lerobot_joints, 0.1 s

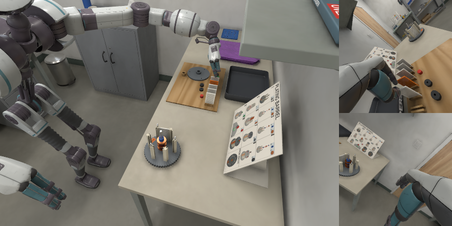R joints 26 66 36 129 72 -98 23, 515 -496 340, 0 0 -100, 100 0 0, 119, tips 21 -14 152, 30 130 154, 6 130 155. L joints 109 49 -91 50 140 -63 -98, 912 440 137, 30 -13 -95, -19 96 -19, 4, tips 22 -41 153, 24 -76 155, 8 -54 92. Torso joints 443. Base. Camera 915 -585 844, -20 65 -73, 96 27 -2
{"right_j1.pos": 26.2, "right_j2.pos": 65.9, "right_j3.pos": 35.6, "right_j4.pos": 128.7, "right_j5.pos": 72.4, "right_j6.pos": -98.3, "right_j7.pos": 22.9, "right_grip.pos": 100, "right_thumb_x.pos": 21.3, "right_thumb_y.pos": -13.6, "right_thumb_z.pos": 151.9, "right_index_x.pos": 30.0, "right_index_y.pos": 129.6, "right_index_z.pos": 153.6, "right_middle_x.pos": 5.7, "right_middle_y.pos": 130.3, "right_middle_z.pos": 154.5, "left_j1.pos": 108.8, "left_j2.pos": 49.3, "left_j3.pos": -90.9, "left_j4.pos": 49.6, "left_j5.pos": 140.0, "left_j6.pos": -63.2, "left_j7.pos": -98.3, "left_grip.pos": 3, "left_thumb_x.pos": 21.6, "left_thumb_y.pos": -40.8, "left_thumb_z.pos": 153.0, "left_index_x.pos": 23.9, "left_index_y.pos": -75.5, "left_index_z.pos": 155.1, "left_middle_x.pos": 8.5, "left_middle_y.pos": -54.0, "left_middle_z.pos": 92.4, "t1.pos": 443.3, "forward.pos": 0.0, "left.pos": 0.0, "turn_left.pos": 0.0}

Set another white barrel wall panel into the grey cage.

{"right_j1.pos": 26.2, "right_j2.pos": 65.9, "right_j3.pos": 35.5, "right_j4.pos": 128.7, "right_j5.pos": 72.4, "right_j6.pos": -98.3, "right_j7.pos": 23.0, "right_grip.pos": 100, "right_thumb_x.pos": 21.2, "right_thumb_y.pos": -13.5, "right_thumb_z.pos": 151.9, "right_index_x.pos": 30.0, "right_index_y.pos": 129.5, "right_index_z.pos": 153.6, "right_middle_x.pos": 5.7, "right_middle_y.pos": 130.2, "right_middle_z.pos": 154.5, "left_j1.pos": 107.0, "left_j2.pos": 49.0, "left_j3.pos": -89.9, "left_j4.pos": 49.3, "left_j5.pos": 140.1, "left_j6.pos": -62.0, "left_j7.pos": -99.3, "left_grip.pos": 3, "left_thumb_x.pos": 21.6, "left_thumb_y.pos": -40.4, "left_thumb_z.pos": 152.7, "left_index_x.pos": 24.2, "left_index_y.pos": -75.3, "left_index_z.pos": 154.6, "left_middle_x.pos": 8.5, "left_middle_y.pos": -54.0, "left_middle_z.pos": 92.5, "t1.pos": 443.2, "forward.pos": 0.1, "left.pos": 0.0, "turn_left.pos": 0.0}
